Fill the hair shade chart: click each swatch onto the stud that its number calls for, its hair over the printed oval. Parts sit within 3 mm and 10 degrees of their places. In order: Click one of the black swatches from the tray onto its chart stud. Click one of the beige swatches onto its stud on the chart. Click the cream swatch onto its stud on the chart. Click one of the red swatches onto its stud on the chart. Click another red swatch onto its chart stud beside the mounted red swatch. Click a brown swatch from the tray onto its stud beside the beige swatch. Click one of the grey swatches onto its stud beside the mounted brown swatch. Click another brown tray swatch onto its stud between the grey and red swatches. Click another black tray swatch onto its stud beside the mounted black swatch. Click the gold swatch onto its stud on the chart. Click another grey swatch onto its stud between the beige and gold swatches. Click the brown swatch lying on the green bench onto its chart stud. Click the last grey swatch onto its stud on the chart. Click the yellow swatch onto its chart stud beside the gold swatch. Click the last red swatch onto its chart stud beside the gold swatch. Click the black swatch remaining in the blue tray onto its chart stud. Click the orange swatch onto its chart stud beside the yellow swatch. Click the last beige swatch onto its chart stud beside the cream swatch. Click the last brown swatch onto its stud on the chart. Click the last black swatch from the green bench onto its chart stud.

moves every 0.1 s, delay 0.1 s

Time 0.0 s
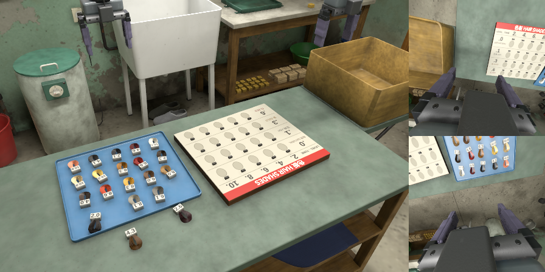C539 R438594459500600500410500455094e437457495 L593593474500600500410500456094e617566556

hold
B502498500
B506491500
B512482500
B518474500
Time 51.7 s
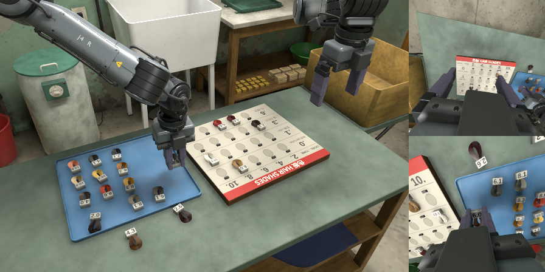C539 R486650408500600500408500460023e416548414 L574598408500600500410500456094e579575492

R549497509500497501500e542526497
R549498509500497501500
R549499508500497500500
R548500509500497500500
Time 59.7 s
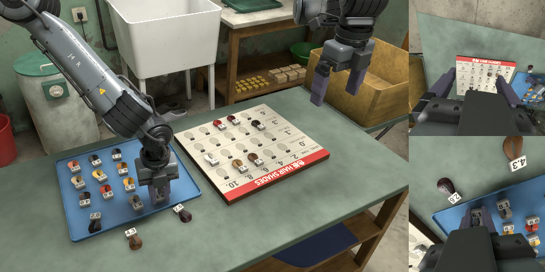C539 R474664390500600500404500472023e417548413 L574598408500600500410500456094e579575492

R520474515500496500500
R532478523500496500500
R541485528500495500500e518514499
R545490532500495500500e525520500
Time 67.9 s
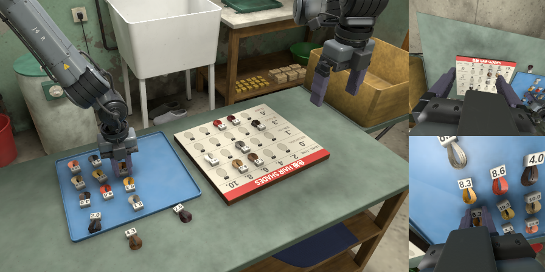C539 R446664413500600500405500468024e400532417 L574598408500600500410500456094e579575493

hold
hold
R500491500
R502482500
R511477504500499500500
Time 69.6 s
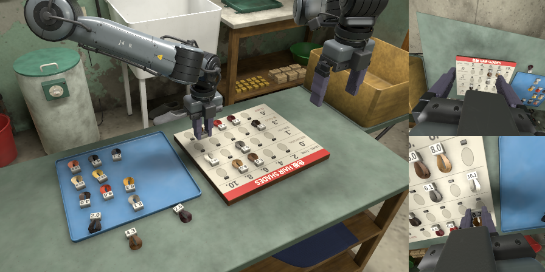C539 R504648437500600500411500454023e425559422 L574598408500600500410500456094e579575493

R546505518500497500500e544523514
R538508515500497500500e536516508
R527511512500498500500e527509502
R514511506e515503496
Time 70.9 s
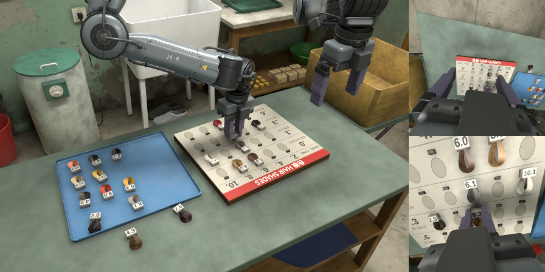C539 R524657446500600499414500450023e448570425 L574598408500600500410500456094e579575493

R498508501
R496510500
R494511500
R492513500
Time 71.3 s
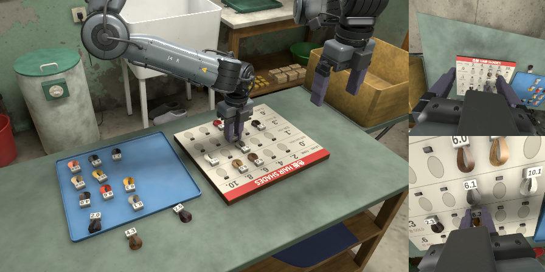C539 R524659446501600500414500450023e448569423 L575598408500600500410500456094e579575493

R491515500500499501500
hold
R494510500
R497505500500500502500
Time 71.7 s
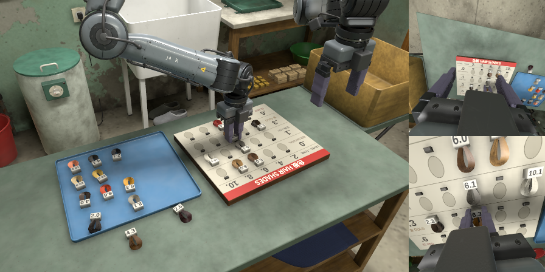C539 R524659446502600500414502449023e448569423 L575599408500600500410500456094e579575493

R499502500
R500499500
hold
hold
hold
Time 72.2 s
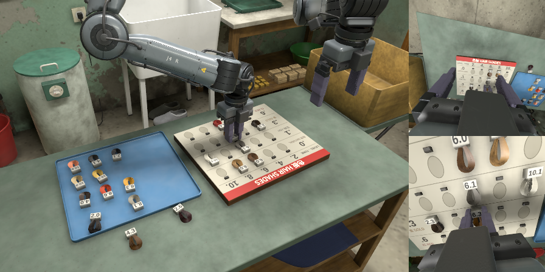C539 R524659446501600500414501449023e448570424 L574598408500600500410500456094e579575492

R500499499500500501515
hold
hold
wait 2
R500500501
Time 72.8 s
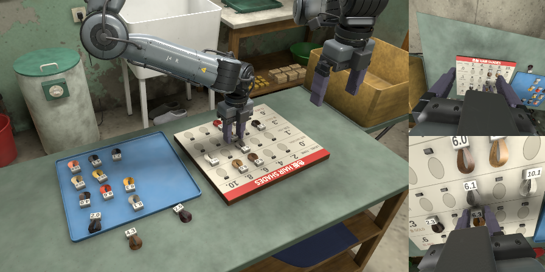C539 R525659445501600500414501449038e448569424 L574598408500600500410500456094e579575492

R500499501
R500491500
R498484500e495500505
R485484498500501500500e484496502
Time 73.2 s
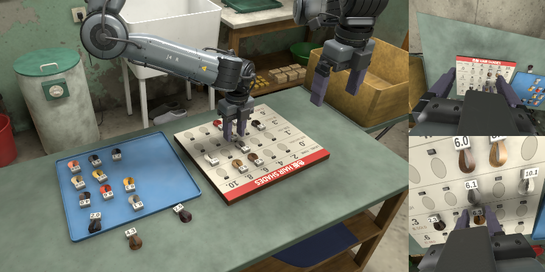C539 R525657446500600500414500449038e448570425 L574598408500600500410500456094e579575493

R471487494500502500500e472491499
R459491491500503501500e463485493
R454494491500503500500
R453496490500504500500
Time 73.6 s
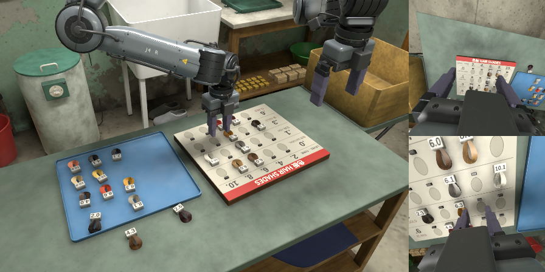C539 R511651443500600500412500452038e437566424 L574598408500600500410500456094e579575493

R452497490500504500500
R452499490500504500500
R452500490500503500500e465466486
R452500491500503500500e468465488
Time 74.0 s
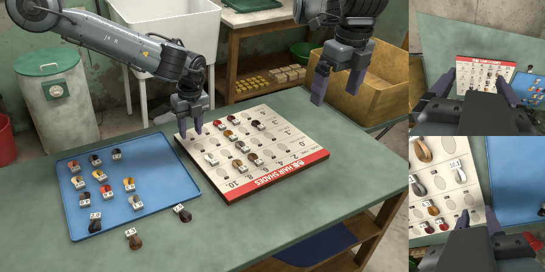C539 R490650438500600500409500458038e418553418 L574598408500600500410500456094e579575493

R452500490500504500500
R452501491500504500500
R452503490500503500500
R452504490500503500500
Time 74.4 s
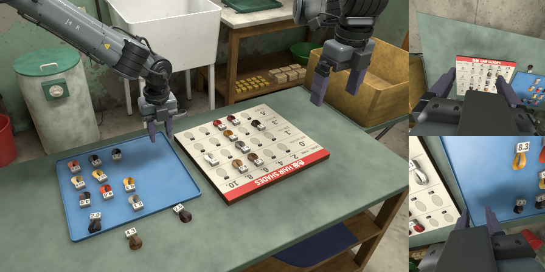C539 R471650435500600500407500462038e405538415 L574598408500600500410500456094e579575493

R453504490500504500500
R454506490500504500500
R457508492500503500500
R466510493499502500500
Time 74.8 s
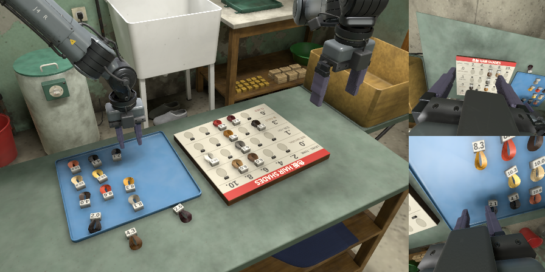C539 R450652430500600500405500467038e397525415 L574598408500600500410500456094e579575493

R476512495500502500500
R488512498
R497510500
R500506501
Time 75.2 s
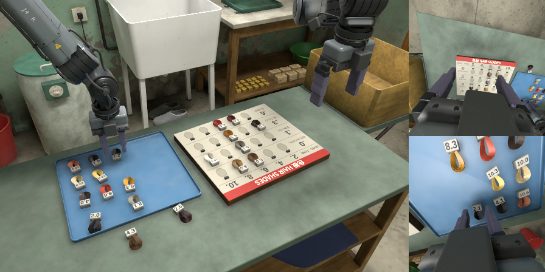C539 R439657428500600500405500470038e396523416 L574598408500600500410500456094e579575493

hold
hold
hold
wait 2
R500507500500501500500
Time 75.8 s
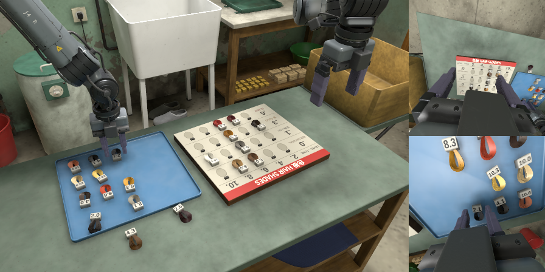C539 R439658428500600500405500470038e396524416 L574598408500600500410500456094e579575492

R500512500
R501513500
R500511500
R500507500e504505498
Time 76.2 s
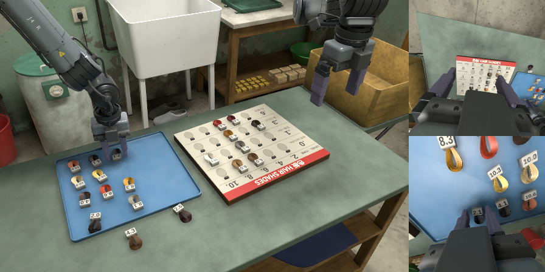C539 R439662428500600500404500471038e398527417 L574598408500600500410500456094e579575493

hold
R500500499499500500500
R500500500499500500462
R500500501500500500500
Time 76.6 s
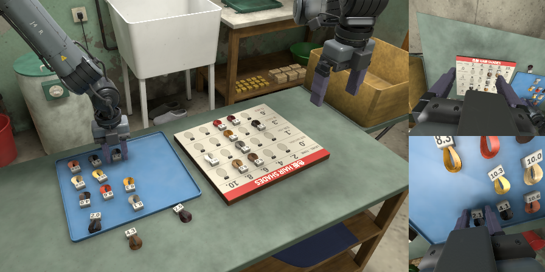C539 R439664428500600500404500471038e399529416 L574598408500600500410500456094e579575493

hold
hold
hold
hold
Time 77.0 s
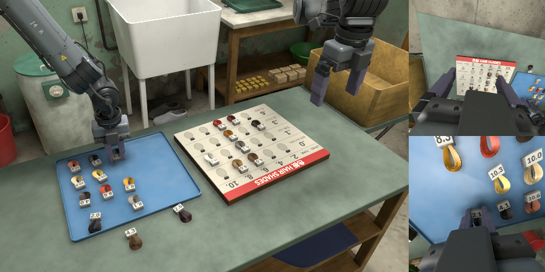C539 R439664428500600500404500471023e399529416 L574598408500600500410500456094e579575493

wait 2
R500491500
R502482500
R513478501500499500500
R527478504500498500500
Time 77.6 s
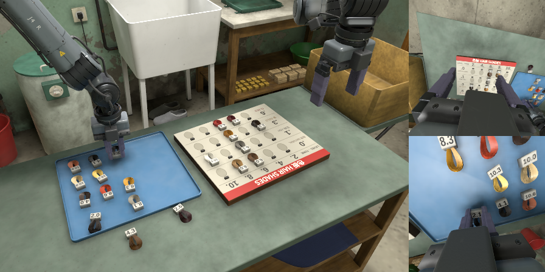C539 R439660428500600500404500471023e397526416 L574598408500600500410500456094e579575493

R540482506500497500500
R549487507500497500500
R553491507500497500500
R553493508500497500500
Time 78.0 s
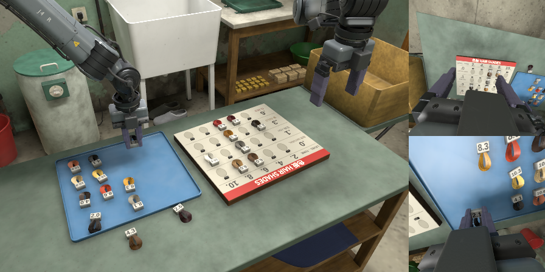C539 R455652430500600500406500467023e399528415 L574598408500600500410500456094e579575493

R552494508500497500500e525533497
R553495508500497500500
R553496507500497500500
R553498508501498500500
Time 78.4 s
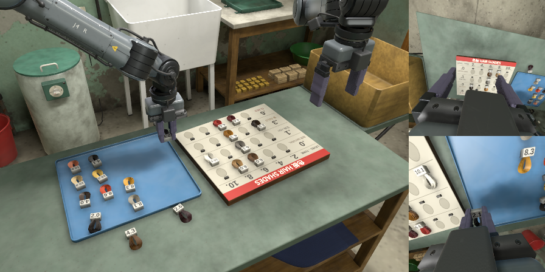C539 R476650434500600499407500463023e409543414 L574599408500600500410500456094e579575492

R553498508501497500500
R553499508500497501500e545536510
R552499508500497501500
R553500507500497500500
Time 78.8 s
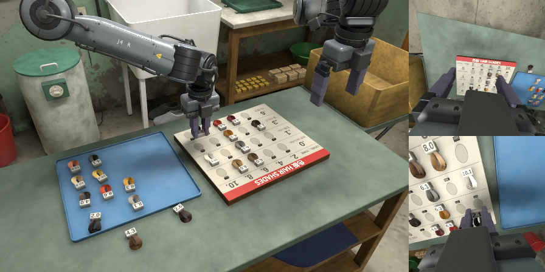C539 R502648438500600500409500459023e427559418 L574598408500600500410500456094e579575492

R553501508500497500500
R553501508500497500500
R553501508500497500500e552514510
R552502508499497500500e552509505
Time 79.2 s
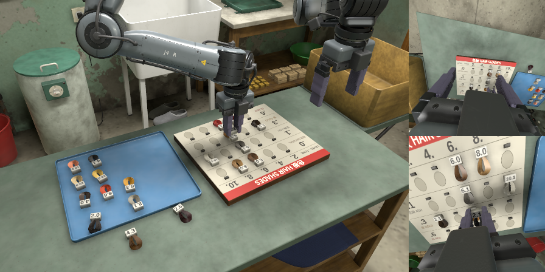C539 R523649441500600500411500455023e449570426 L574598408500600500410500456094e579575493

R550503507499497500500e549504504
R547505507500497500500e546500502
R539507505e538497498
R529509504500499499500
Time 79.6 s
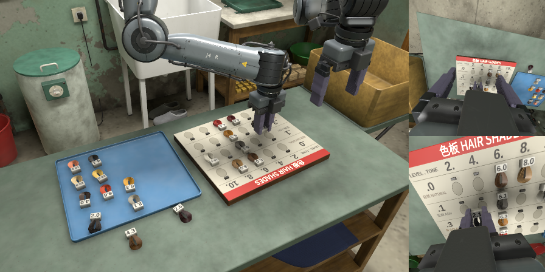C539 R548650445499600500413499450023e472573428 L574598408500600500410500456094e579575493

R515510503
R504510501
hold
R499502499
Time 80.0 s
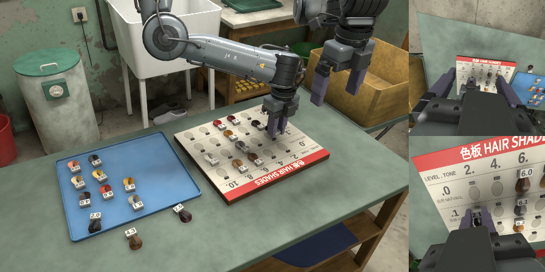C539 R556654446500600500414500450023e480571427 L574598408500600500410500456094e579575493

hold
hold
R499503500
R499507501
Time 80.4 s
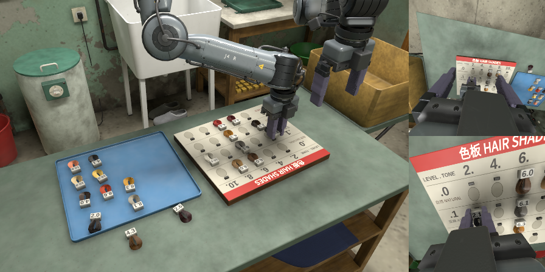C539 R556655446500600500414500450023e480571426 L574598408500600500410500456094e579575493

R500508500500499500500
R500507501
R498508500
R495511500
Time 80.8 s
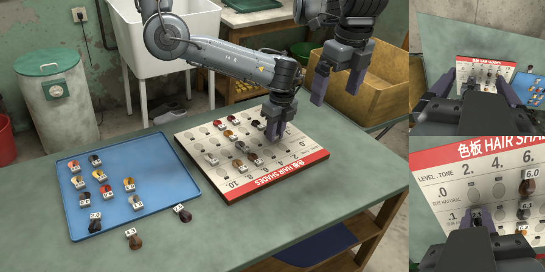C539 R556658446500600500414500449023e480571426 L574598408500600500410500456094e579575493

R493512500
R491515500
R490516500
hold
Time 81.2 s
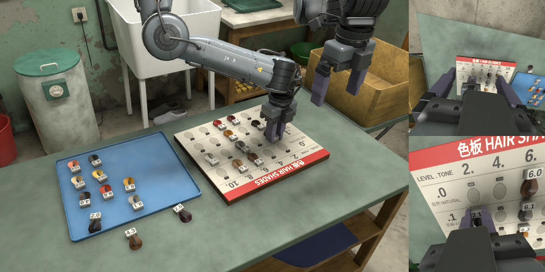C539 R556659446502600500414501449023e480571425 L575598408500600500410500456094e579575493

R493511500
R497506500
R499502500
R500499500
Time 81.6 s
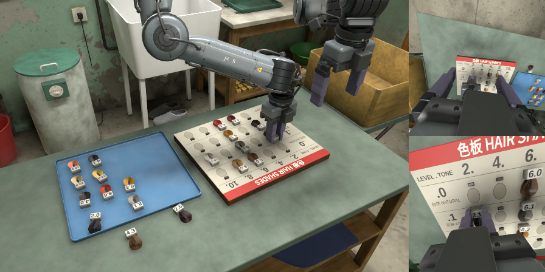C539 R556659446501600500414501449023e480571425 L574599408500600500410500456094e579575493

R501499500
R501499500500500502500
hold
hold
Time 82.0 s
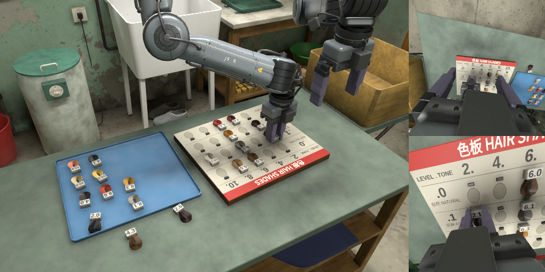C539 R556659446501600500414500449023e480571426 L574598408500600500410500456094e579575492

R501499500500500500515
hold
hold
hold
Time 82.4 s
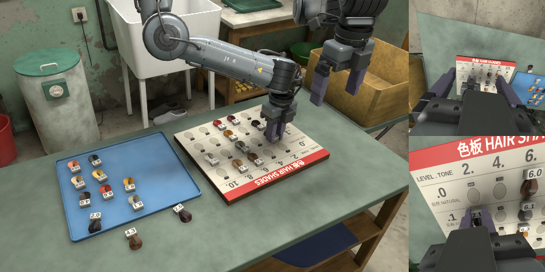C539 R556659446501600500414501449023e480571426 L574598408500600500410500456094e579575493

hold
hold
R499499500
R499491500
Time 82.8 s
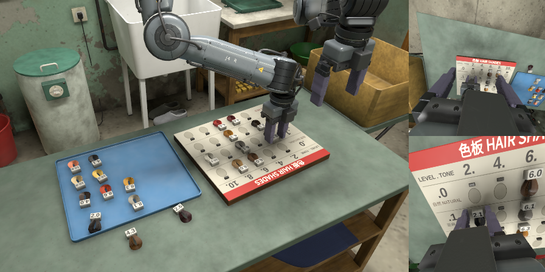C539 R556659446500600500414500449038e480571426 L574598408500600500410500456094e579575493

R497484499e496502502
R486484493500501501500e486502500
R473488486500502501500e473503498
R461492482500503500500e462501496
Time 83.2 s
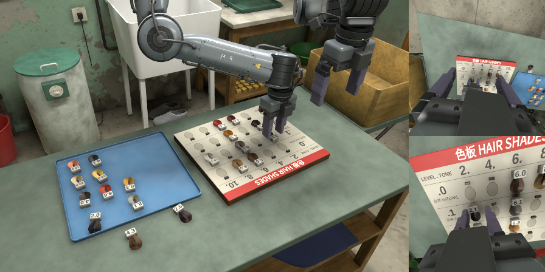C539 R552652444500600500414500450038e477572426 L575598408500600500410500456094e579575493

R456495480500503500500e457499493
R454496479500502500500e456495491
R454497479500502500500e456492489
R454499479500503500500e457488488
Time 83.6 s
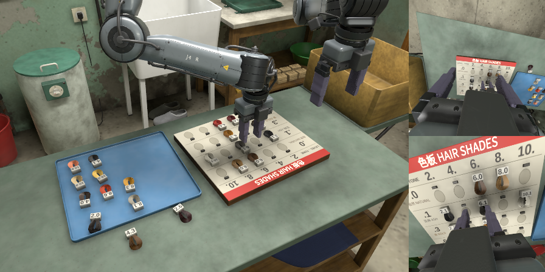C539 R533650435500600500412500453038e459571423 L574598408500600500410500456094e579575493

R455500479500503500500e457485488
R455499479500503500500e458481488
R454500479500503500500
R454501479500502500500
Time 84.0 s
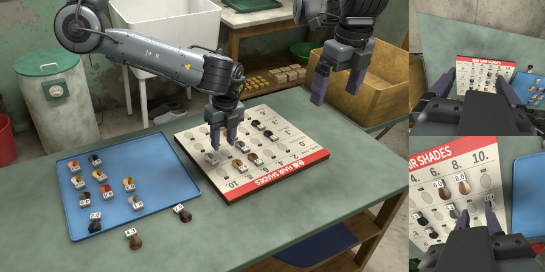C539 R513649425500600500410500457038e439564418 L574598408500600500410500456094e579575493

R454501479500502500500
R455501479500503500500
R455501479500503500500
R455502479500503500500
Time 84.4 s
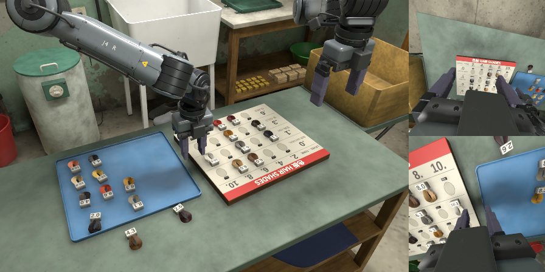C539 R495650417500600500408500460038e421553414 L574598408500600500410500456094e579575493

R454503478e473470494
R454503479500502500500e476470494
R455504478500503500500
R456506480500503500500
